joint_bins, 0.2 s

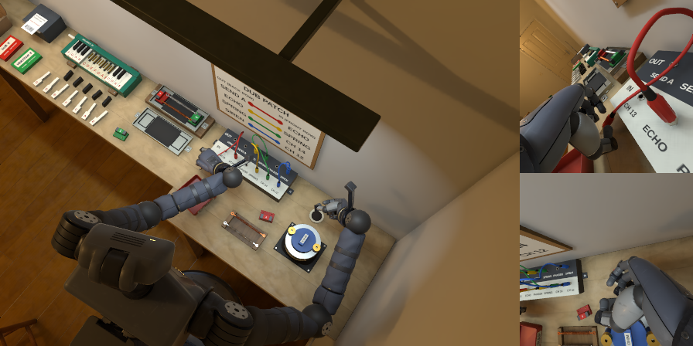R joints 30 37 -11 88 64 -89 62, 563 -263 193, -18 78 -60, 71 -32 -63, 13, tips 17 27 106, 18 67 108, 6 43 74, -10 41 66, -21 39 60. L joints 28 -2 -36 65 142 104 -83, 554 187 27, 4 30 -95, -32 -90 -30, 12, tips 17 -28 106, 17 -67 108, 7 -43 74, -10 -40 66, -21 -39 59. Torso joints 840. Base. Camera 53 -301 1647, 32 17 -93, 51 -86 2

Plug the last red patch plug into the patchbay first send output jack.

128 128 128 128 128 128 128 35 128 128 128 128 128 128 128 128 128 128 128 128 128 128 128 130 128 125 123 132 126 132 33 128 128 128 128 128 128 128 128 128 128 128 128 128 128 128 128 128 128 128
